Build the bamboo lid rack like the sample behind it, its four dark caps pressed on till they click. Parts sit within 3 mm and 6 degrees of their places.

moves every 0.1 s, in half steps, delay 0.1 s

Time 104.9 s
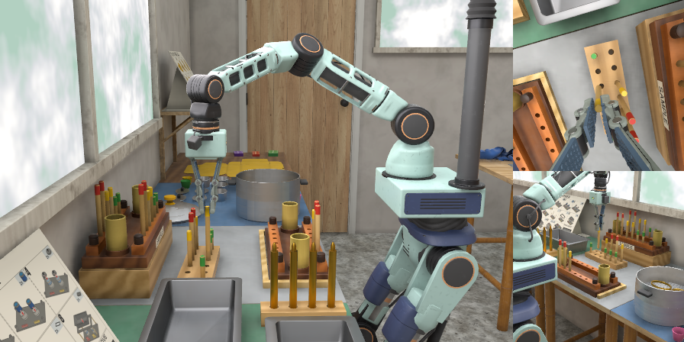C512 R478587560499600500400499497010e539493621

R592494554e554444562
R592494554e560444553
R593492552e565446546
R595492553e570446540
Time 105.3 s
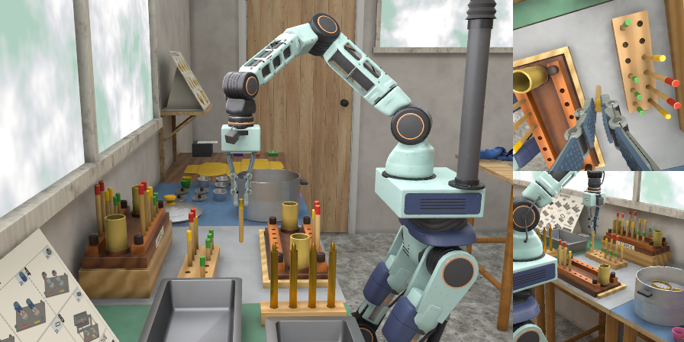C512 R496585570499600500400499497010e548483630

R592494554e573450535
R592494554e580452530
R593492552e585454525
R593492552e592456518
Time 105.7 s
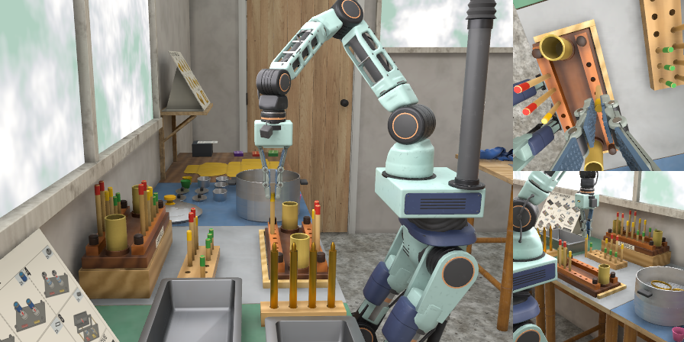C512 R519583583499600500400499497010e571469639

R589492552e595462512
R587496549e594468510
R576520543
R559544534
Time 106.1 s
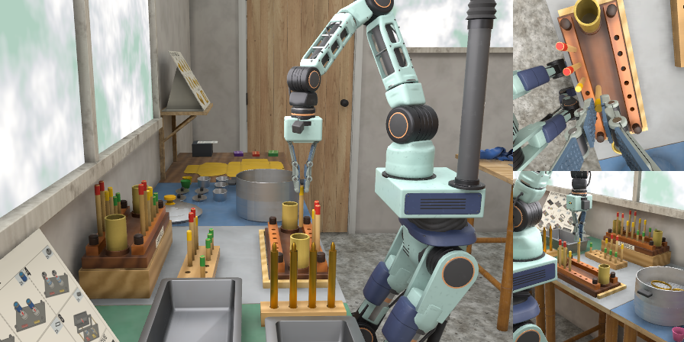C512 R535583593499600500400499497010e587462641

R533536520
R513514506
R502502500
hold
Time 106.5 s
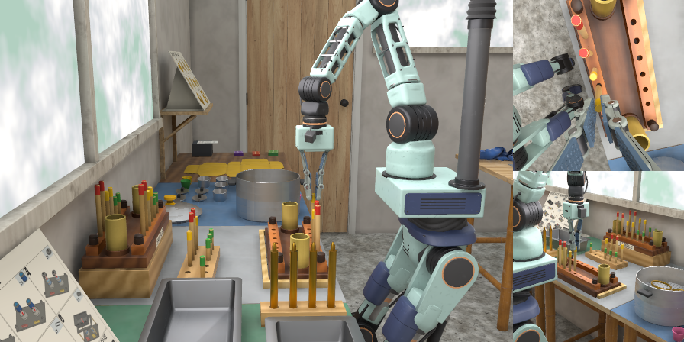C512 R542589597500600500400500497010e591462642

hold
hold
R498508500
R496518499
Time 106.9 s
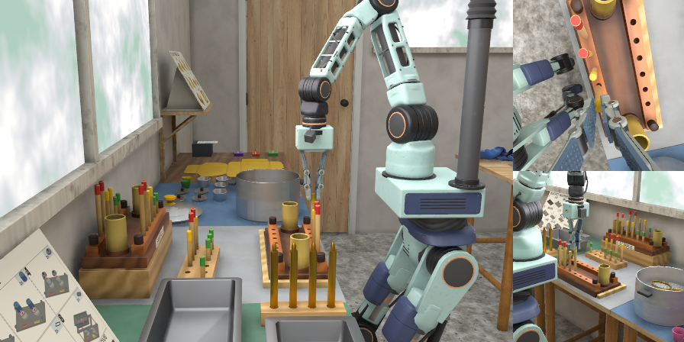C512 R542589597500600500400500497010e591462642

R498528500
R500532500
R500536500
R500538500
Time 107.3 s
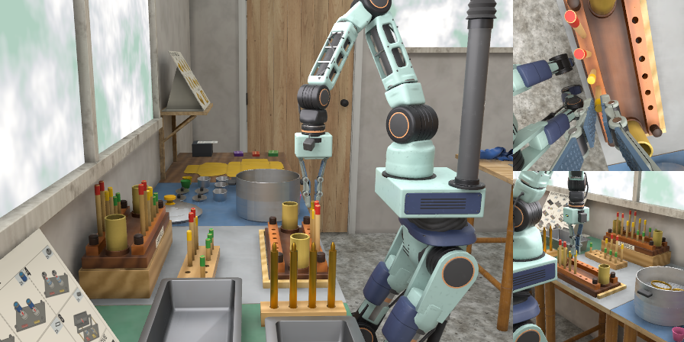C512 R541596596500600500400500497010e584463641

R502528500
R502514500
hold
hold
